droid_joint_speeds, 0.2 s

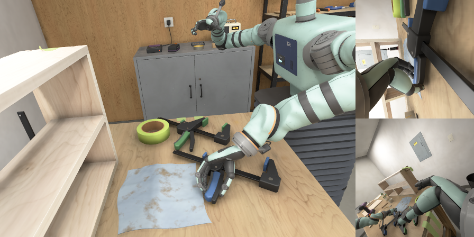R joints 55 63 -16 136 -121 50 -87, 416 -48 300, -13 97 -19, 99 14 1, 81, tips 13 -10 103, 18 89 104, 3 90 105. L joints 70 107 -90 118 28 -40 53, 487 506 16, 29 60 -74, -90 43 0, 26, tips 13 -22 104, 19 -60 105, 3 -60 105. Torso joints 202. Camera 549 881 422, 2 -88 -48, -100 3 -8

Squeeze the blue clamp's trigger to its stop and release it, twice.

[0.00, 0.00, 0.00, 0.00, 0.00, 0.00, 0.00, 0.00, 0.000, 0.000, 0.000, 0.000, 0.000, 0.000, 0.000, 0.000, 0.000, -0.02, 0.04, 0.00, 0.02, -0.03, 0.03, 0.01, 0.66, -0.005, 0.055, 0.017, 0.008, -0.048, 0.011, 0.000, -0.025, 0.006, 0.000]
